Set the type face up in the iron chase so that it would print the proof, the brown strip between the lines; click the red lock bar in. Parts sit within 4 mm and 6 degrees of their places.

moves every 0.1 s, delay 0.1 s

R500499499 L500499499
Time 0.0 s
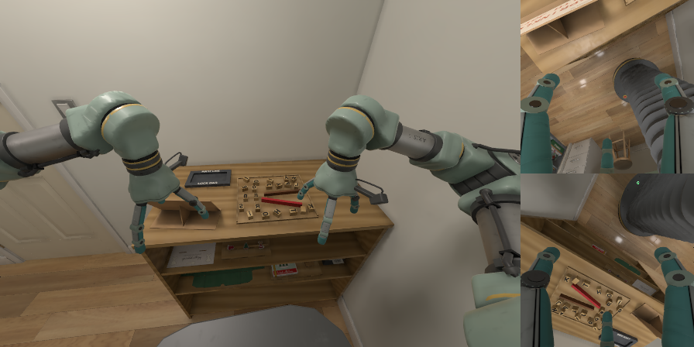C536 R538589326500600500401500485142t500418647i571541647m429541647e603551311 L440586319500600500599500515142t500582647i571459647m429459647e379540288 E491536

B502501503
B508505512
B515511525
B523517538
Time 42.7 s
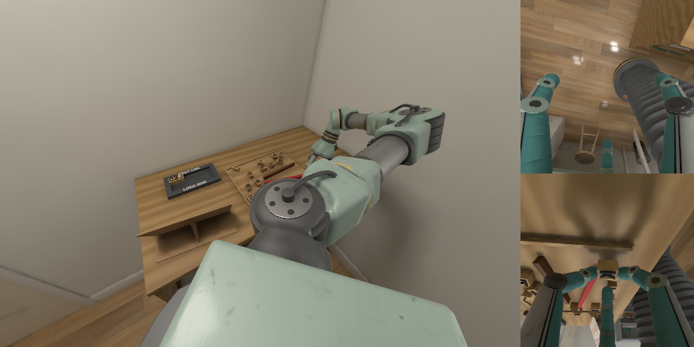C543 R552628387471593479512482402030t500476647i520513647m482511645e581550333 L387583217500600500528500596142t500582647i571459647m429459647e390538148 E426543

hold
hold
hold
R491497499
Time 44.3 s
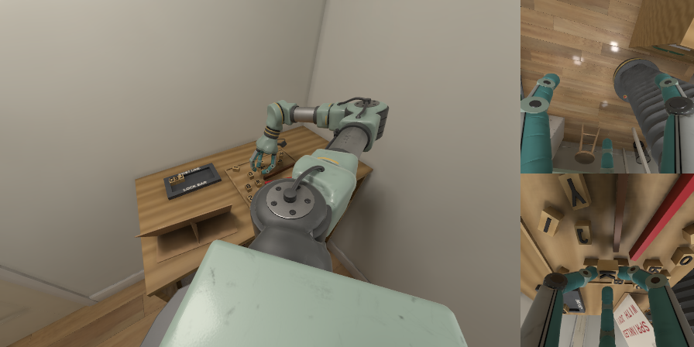C543 R488624388470593481509482402030t500476647i520513647m482511645e559554355 L388584217500600500528500596142t500582647i571459647m429459647e390538148 E426543

R411499499501502500500i498495499e436508536
R411499499
R411500499501502501500
R410500499
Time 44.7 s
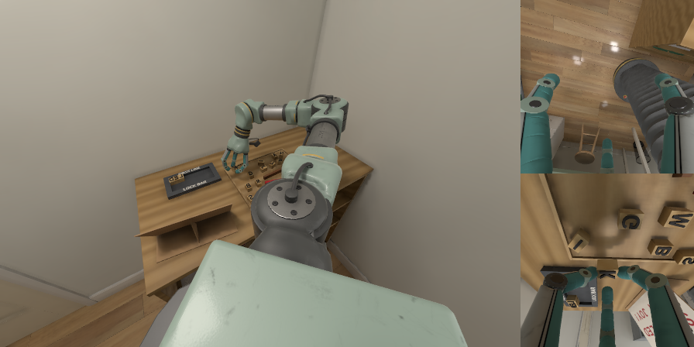C543 R460624389470594482507483402030t500476647i521513647m482511645e539556366 L388583217500600500528500596142t500582647i571459647m429459647e391538148 E426543

R411501499501502501500
R412502499
R415503499
R424503499501502500500e423504504
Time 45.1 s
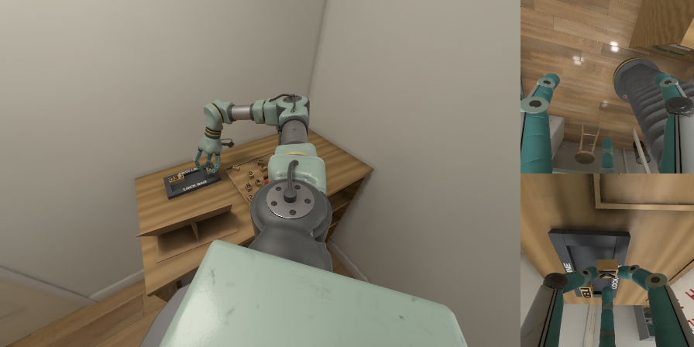C543 R432625389469593482506483402030t500476647i521513647m482511645e515558372 L388583217500600500528500596142t500582647i571459647m429459647e391538148 E426543

R435503498e433504499
R452501498e449501497
R469501498
R484503499
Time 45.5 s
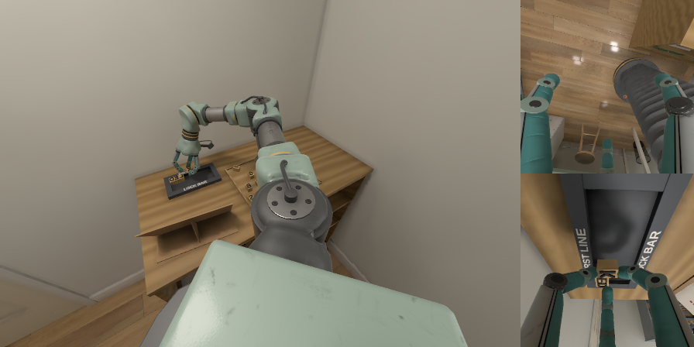C543 R415627389469594483504484401030t500476647i521513647m482511645e498559372 L388583217500600500528500596142t500582647i571459647m429459647e391538148 E426543

R493506500
R498510499500500501500
R500512499
R500514498503500502500
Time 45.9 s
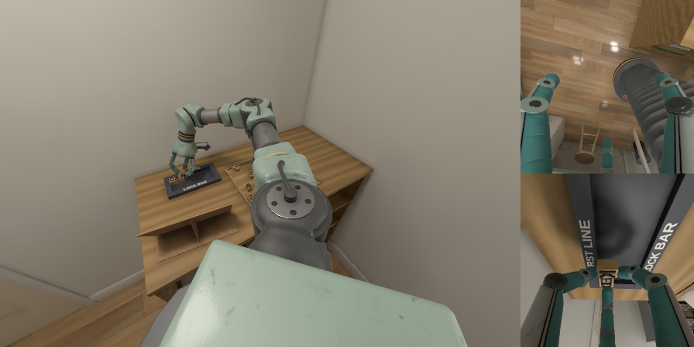C543 R413630389469593483504484401030t500476647i521513647m482511645e495560371 L388583217500600500528500596142t500582647i571459647m429459647e391538148 E426543

R500514497506500503500
R498510497
R497506497
hold
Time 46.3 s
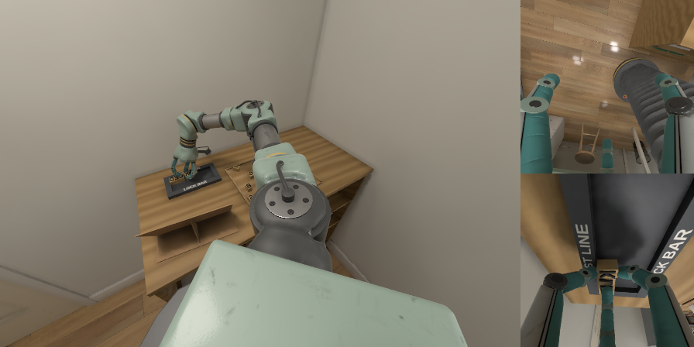C543 R412634389466593488504489401030t500476647i521513647m482511645e496561371 L388583217500600500528500596142t500582647i571459647m429459647e391538148 E426543

R499500498i496496498
hold
hold
Rt500501500i498498499
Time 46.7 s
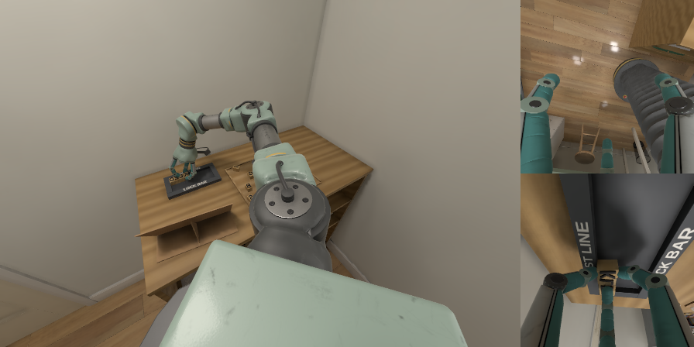C543 R411634389466593488504489401030t500477646i521513647m482511645e496562372 L388583217500600500528500596142t500582647i571459647m429459647e391538148 E426543

R500499499t500499500i501500500
Rt500498500i502500500m499501500
R500498499t500496500i503501500m497502500
R501497499t500495500i503501500m496502500
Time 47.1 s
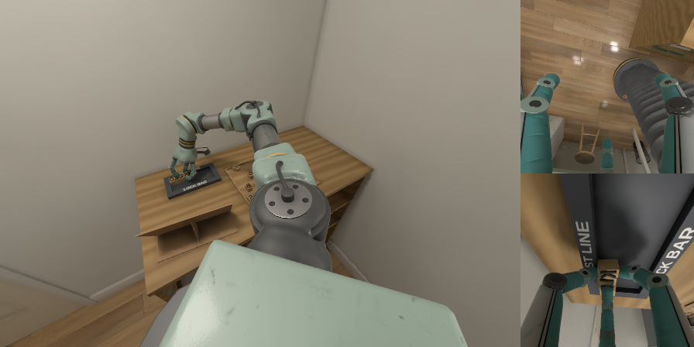C543 R411634389466593488504489401033t500476646i523514647m481511645e496562371 L388583217500600500528500596142t500582647i571459647m429459647e391538148 E426543

R501495499
R501490499t500497501
R502485499m498501501
R504480500m498501501
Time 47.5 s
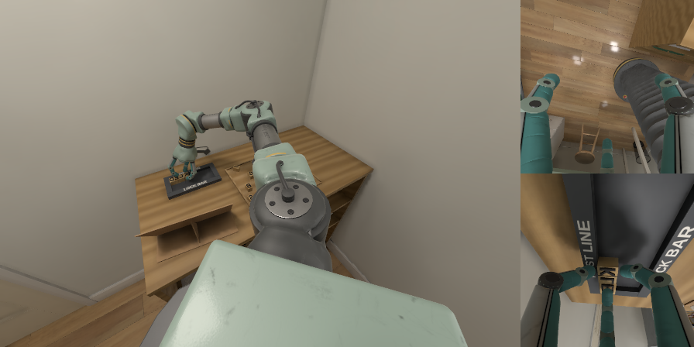C543 R411632389466593488504489401040t500471647i525515647m478513646e496561371 L388583217500600500528500596142t500582647i571459647m429459647e391538148 E426543

R508478501500501500500t500501500m498501501
R519480505500504500500
R533485511500507500500i499499499m499501500
R551490518499511499500
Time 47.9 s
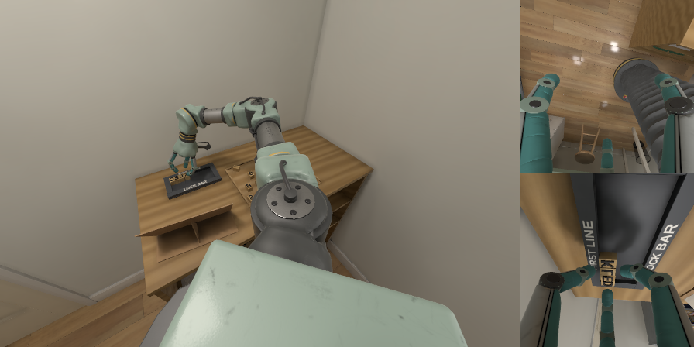C543 R416626391466593489501489401040t500472647i525515647m476514646e502559372 L388583217500600500528500596142t500582647i571459647m429459647e391538148 E426543

R564492522499513499500m499500500
R575493526498515499500m499500500
R581494527499516499500
R584495529499517499500
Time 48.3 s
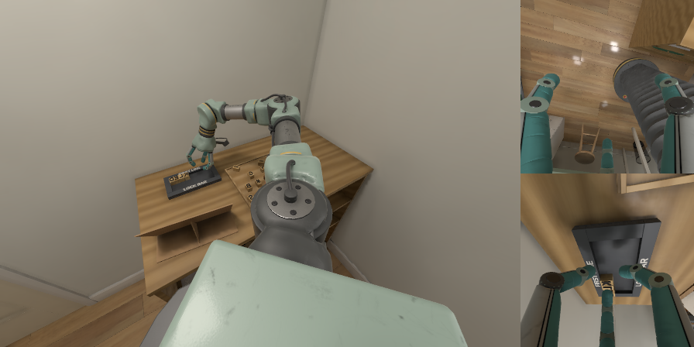C543 R437625399465594493486487402040t500472647i524514646m476514646e520557371 L388583217500600500528500596142t500582647i571459647m429459647e391538148 E426543

R585495529499518499500
R586496530498518499500e556497485
R586496530498518499500e552498483
R586497530498517500500e547499482
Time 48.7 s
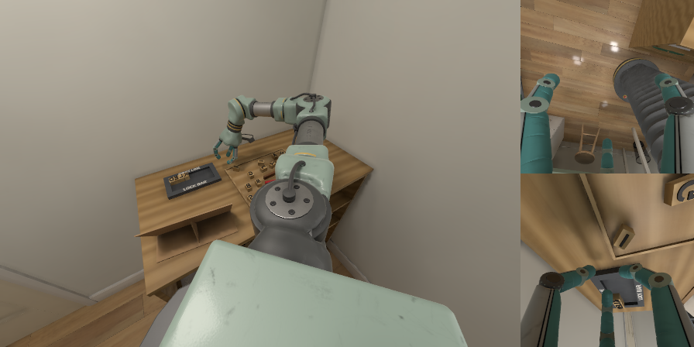C543 R464623409465594498467486407040t500472647i524514646m475514646e539556366 L388583217500600500528500596142t500582647i571459647m429459647e391538148 E426543

R586497530499517500500e542499482
R586498529499518500500e537499483
R586498529499518500500e533500484
R585499529498518501500e526501485
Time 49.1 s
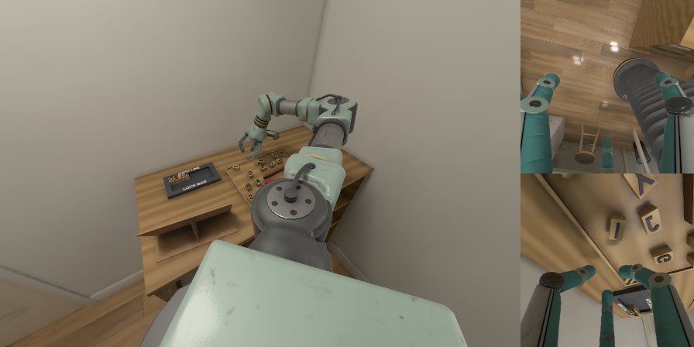C543 R490623418465594504450485415040t500472647i524514646m475514646e552555360 L388583217500600500528500596142t500582647i571459647m429459647e391538148 E426543

R582499528498517501500e519501488
R574500525499515501500e513502492
R563500521500513501500e507503494
R546501515500509500500e502504499
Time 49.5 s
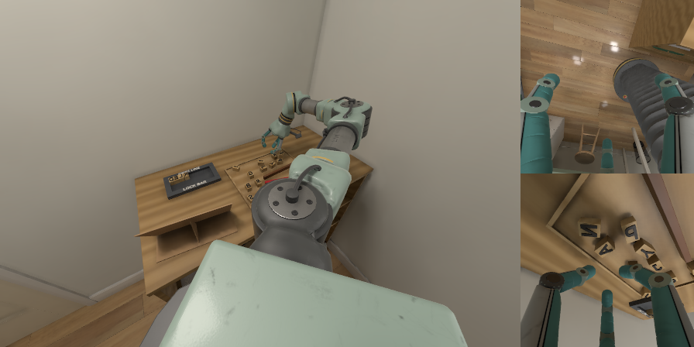C543 R514624427465593508436482425040t500472647i524514646m475514646e557556357 L388583217500600500528500596142t500582647i571459647m429459647e390538148 E426543

R531503510500506500500
R518506505
R509508502500502500500
R504509500
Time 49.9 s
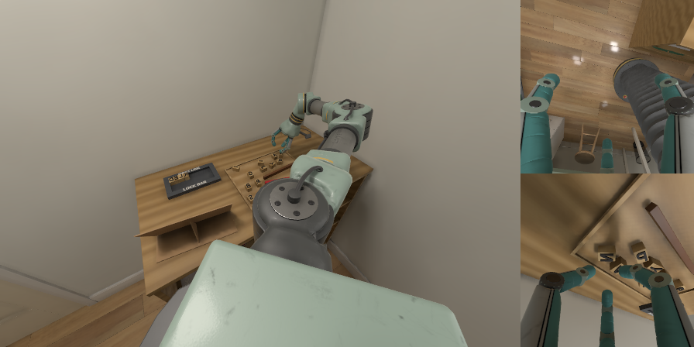C543 R522626430465593509433482428040t500472647i524514646m475514646e557558356 L388583217500600500528500596142t500582647i571459647m429459647e390538148 E426543

R501508499
R500506499
R500504499
hold
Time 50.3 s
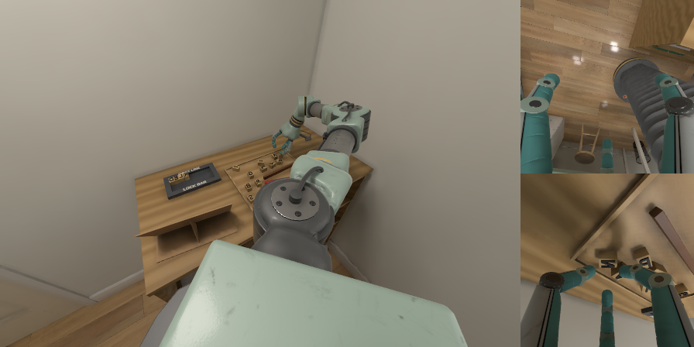C543 R522629430465593509432482429040t500472647i524514646m475514646e557559357 L388583217500600500528500596142t500582647i571459647m429459647e390538148 E426543

R501500498
hold
R501499498
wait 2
R500504498
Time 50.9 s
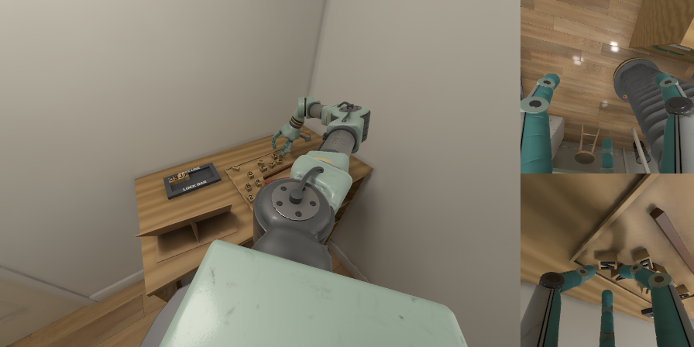C543 R522629430465593510432482429040t500472647i524514646m475514646e557559357 L388583217500600500528500596142t500582647i571459647m429459647e390538148 E426543

R499510498
R498512498
R499510498
R500506499
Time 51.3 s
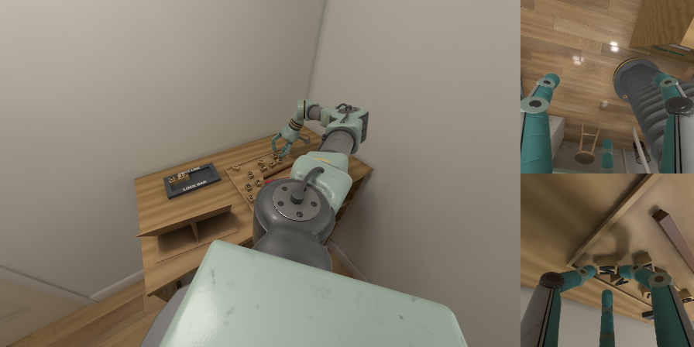C543 R521633430465593509432482429040t500472647i524514646m475514646e556560357 L388583217500600500528500596142t500582647i571459647m429459647e390538148 E426543

hold
hold
Rt500505500i497498500m503498500
R500498498i496498500m504498500
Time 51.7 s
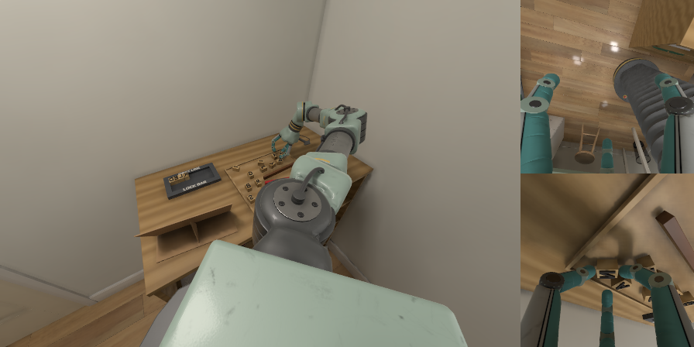C543 R522634430465593510432482429039t500473647i524514646m476514646e556561357 L388583217500600500528500596142t500582647i571459647m429459647e390538148 E426543

Rt500505500i496498500m504498500
Rt500501500i501500500m504498500
Rt500502499i499498499m501499499
Rt500504499i496497499m502499499
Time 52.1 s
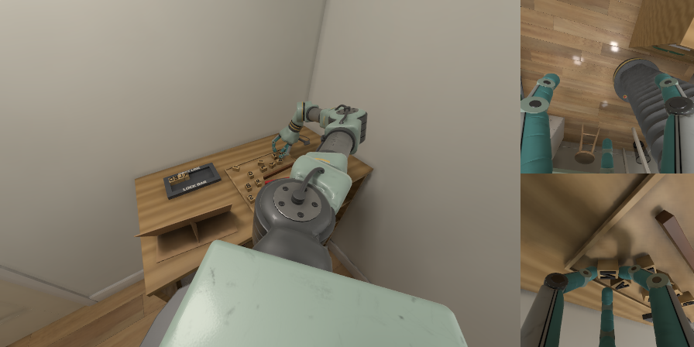C543 R522634430465593510432482429033t500476647i523514647m480511646e556561357 L388583217500600500528500596142t500582647i571459647m429459647e390538148 E426543

R501497499m502499499
R501491499t500503499i495497499
R501484499
R500478499i497496499
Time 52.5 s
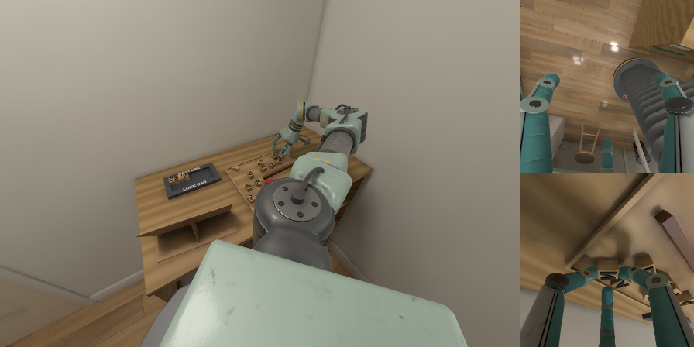C543 R522632430465593509432482429030t500477647i521514647m482511645e557560357 L388583217500600500528500596142t500582647i571459647m429459647e390538148 E426543

R501476498
R500481498
hold
hold
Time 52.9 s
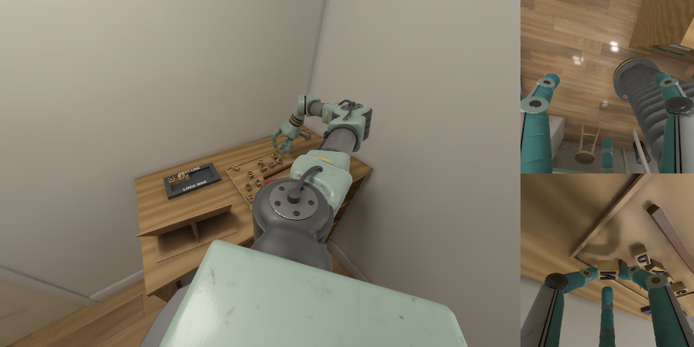C543 R521626430465593510432482429030t500477647i521514647m482510645e557557356 L388583217500600500528500596142t500582647i571459647m429459647e390538148 E426543

hold
hold
R492496496500498499500
R481495492500496499500
R464494485500492499500e494499504
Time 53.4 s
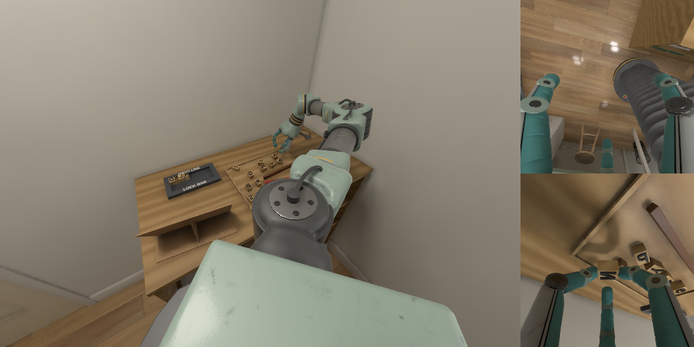C543 R520626429466593509433482428030t500477647i521514647m482510645e557556356 L388583217500600500528500596142t500582647i571459647m429459647e390538148 E426543

R448494480500489499500i498495498e491499506
R434494475500485498500e485499510
R424494471500483498500
R419495469500482498500
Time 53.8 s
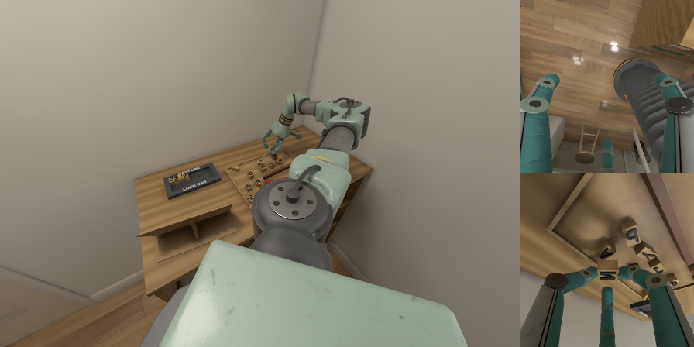C543 R504625424466594505442483421030t500476647i521513647m482510645e554556359 L388583217500600500528500596142t500582647i571459647m429459647e390538148 E426543

R417495468500481499500
R417496468500481499500
R416497468500481500500
R416499468500481500500
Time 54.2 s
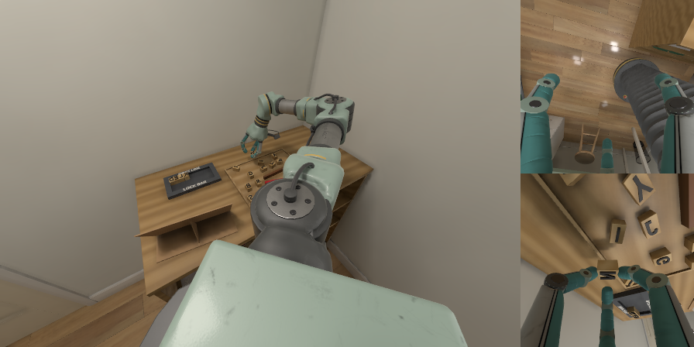C543 R478623414468595498459484410030t500476647i522513647m482510645e543555365 L388583217500600500528500596142t500582647i571459647m429459647e391538148 E426543

R416500468500481500500
R416501467499481500500
R416501468499481501500
R418502468499482501500
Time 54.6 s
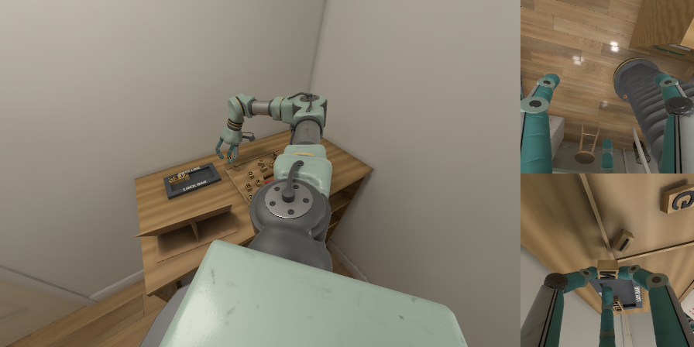C543 R452624405469595491478484404030t500476647i522513647m482510645e525557370 L388583217500600500528500596142t500582647i571459647m429459647e391538148 E426543

R420503469500482502500e429505507 Le499501501
R429503472500484502500
R439503476500486502500
R456502482500490501500
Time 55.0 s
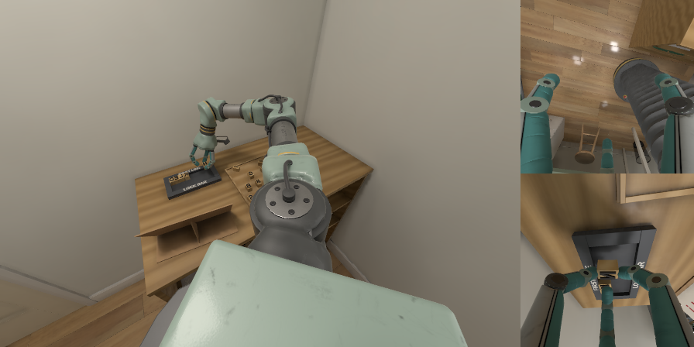C543 R427626396470594485497483402030t500476647i522513647m482510645e505559372 L388583217500600500528500596142t500582647i571459647m429459647e391538148 E426543

R471502487500494501500
R485504493
R494507496
R499510498
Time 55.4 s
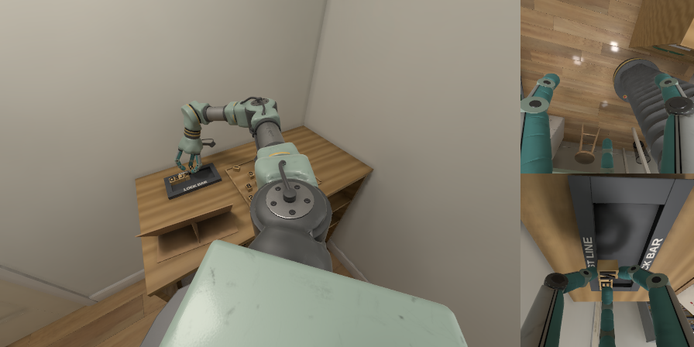C543 R418628392471594482504483402030t500476647i522513647m482510645e498560372 L388583217500600500528500596142t500582647i571459647m429459647e391538148 E426543

R500512499501500500500
R500514498504500502500
R499514497507500504500
R497510496
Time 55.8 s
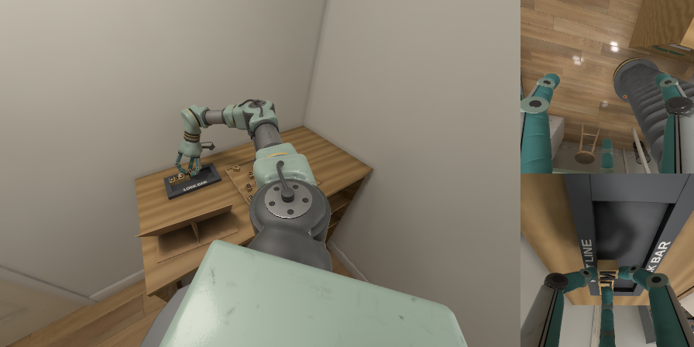C543 R417632392470594484504485401030t500476647i522513647m482510645e498562372 L388583217500600500528500596142t500582647i571459647m429459647e391538148 E426543

R496505496
hold
Ri496497499
R500500498
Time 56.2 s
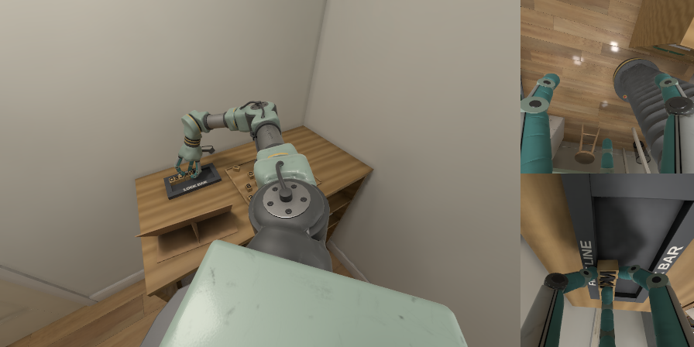C543 R416634392467594488504489401030t500477647i522513647m482510645e499562372 L388583217500600500528500596142t500582647i571459647m429459647e391538148 E426543

hold
hold
R501499499t500502500i498497499
Rt500501500i499499500
Rt500499500i501500500m499500500
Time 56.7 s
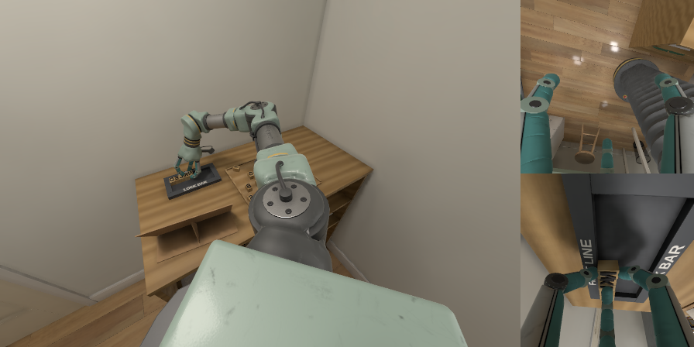C543 R416634392467594489504489401030t500477647i521514647m482510645e499562372 L388583217500600500528500596142t500582647i571459647m429459647e391538148 E426543

R500498499t500497500i502501500m498501500
R500497499t500496500i503501500m496502500
R501495499t500496500
R501491499t500497500
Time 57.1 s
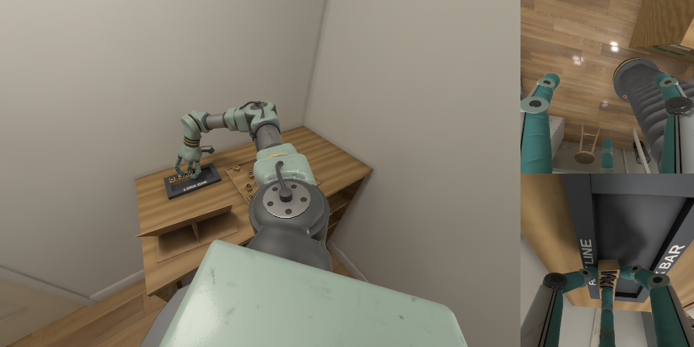C543 R416634392467594488504489401035t500475646i524515647m479512645e499562372 L388583217500600500528500596142t500582647i571459647m429459647e391538148 E426543

R502486499t500498500m498501500
R503480499501499500500i500499499m498501500
R507478500501497500500m498501501
R517480502500492499500m498501501
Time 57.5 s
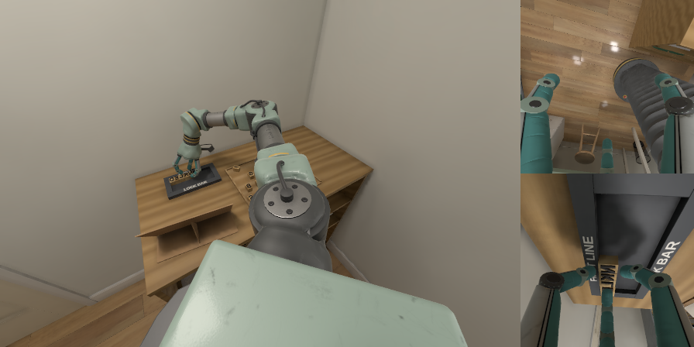C543 R416630392467594488505489401039t500472646i524515647m477513645e500561372 L388583217500600500528500596142t500582647i571459647m429459647e391538148 E426543

R529484504500486498500
R545488507500480497500
R558490509500474496500
R568491511499470496500
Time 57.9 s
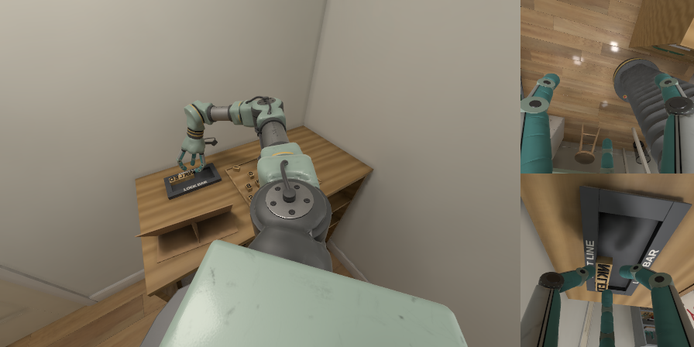C543 R426626393472595484519489402040t500472646i524515646m476514646e507559372 L388583217500600500528500596142t500582647i571459647m429459647e391538148 E426543

R573493512498467497500
R575495512496466497500
R573496512496466498500
R566497510495469499500
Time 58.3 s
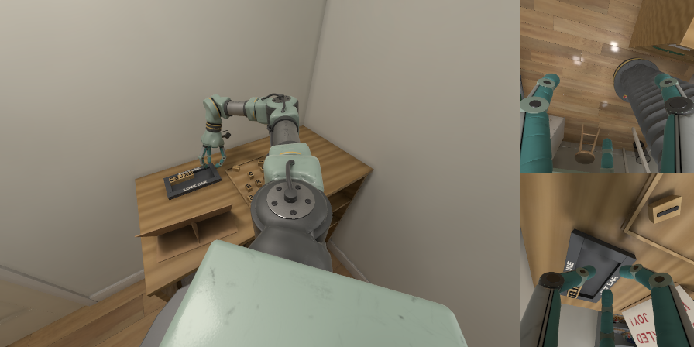C543 R448624397483595474551486415040t500472646i524515646m476514646e517558372 L388583217500600500528500596142t500582647i571459647m429459647e391538148 E426543

R557499509496474500500
R542501506496481500500
R528504503498487500500
R516507501499492500500
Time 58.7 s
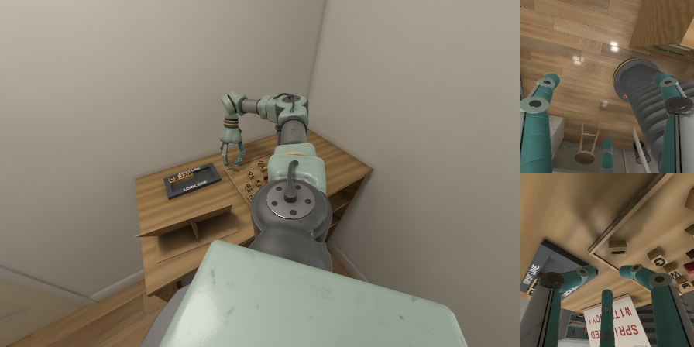C543 R465624400491594466572483432040t500472646i524515646m476514646e521558371 L388583217500600500528500596142t500582647i571459647m429459647e391538148 E426543

R508509500
R503509499
R501508499
R501506499
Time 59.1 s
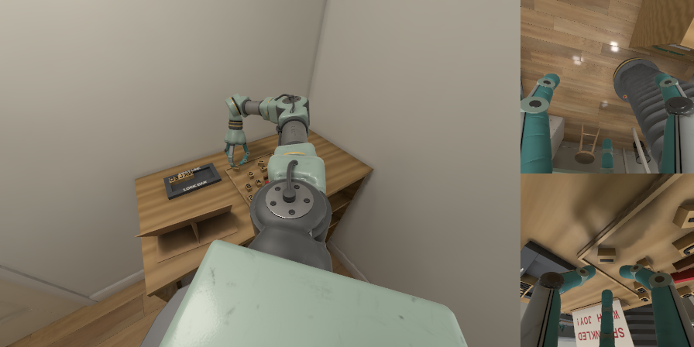C543 R468627400493593465575482436040t500472646i524515646m476514646e521558371 L388583217500600500528500596142t500582647i571459647m429459647e391538148 E426543

R501504499
hold
hold
hold
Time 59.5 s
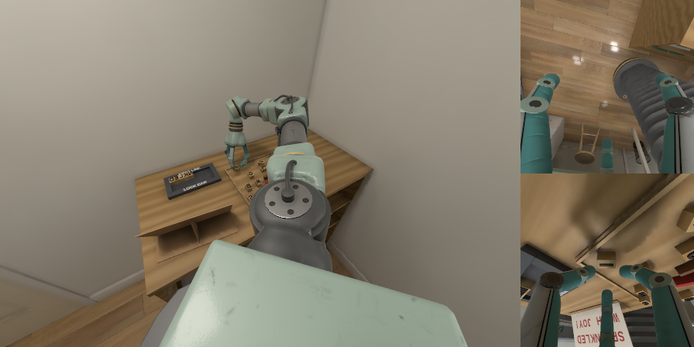C543 R468629400493593465575482436040t500472646i524515646m476514646e520558371 L388583217500600500528500596142t500582647i571459647m429459647e391538148 E426543

hold
R500505498500501500500
R500511498
R500513498
R500511499500501501500
